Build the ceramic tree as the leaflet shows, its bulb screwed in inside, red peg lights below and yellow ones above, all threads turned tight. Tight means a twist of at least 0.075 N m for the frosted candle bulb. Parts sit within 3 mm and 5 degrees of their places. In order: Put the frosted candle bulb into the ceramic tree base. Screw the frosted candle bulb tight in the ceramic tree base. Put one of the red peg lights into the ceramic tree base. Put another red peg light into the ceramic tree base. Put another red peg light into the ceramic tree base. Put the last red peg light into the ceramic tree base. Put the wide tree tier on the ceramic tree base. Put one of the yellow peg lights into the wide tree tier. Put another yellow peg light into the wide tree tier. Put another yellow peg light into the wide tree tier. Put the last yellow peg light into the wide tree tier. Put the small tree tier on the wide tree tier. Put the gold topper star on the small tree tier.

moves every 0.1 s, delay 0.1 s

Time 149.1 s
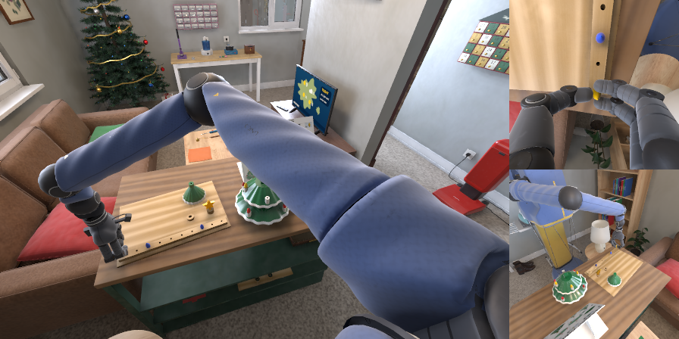C541 R376683350500600500541500409000t500487658i515509660m485510660e472552370

R515485503500497500500
R526480507500495500500
R536480509500493500500
R543480512500492500500
R547481514499492500500
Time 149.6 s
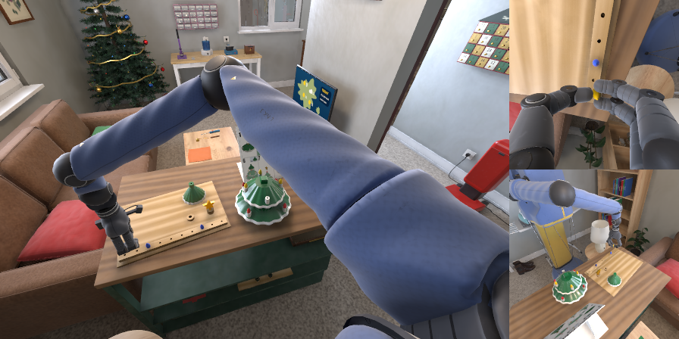C541 R389675354500600501549501413000t500487658i515509660m485510660e482544375

R547482513499491499500e543480517
R547482513500491499500e542479514
R547483513500491499500e543481513
R549483514499491499500e546483512
R548484513499491499500e546484510
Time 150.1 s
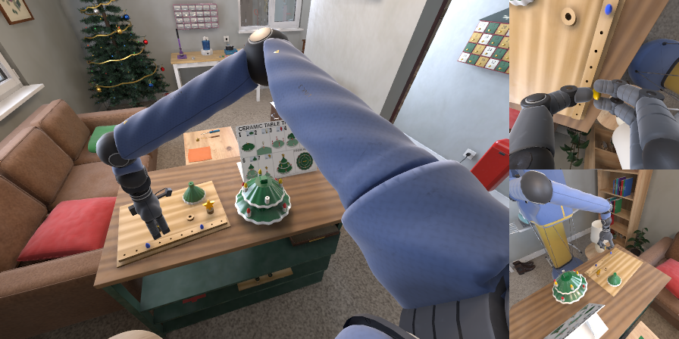C541 R414666361499600500563501422000t500487658i515509660m485510660e506533384

R548485513499491499500e546485508
R548484514500490499500
R547485513500490499500
R548485513500491499500
R547485513499491499500e548487501
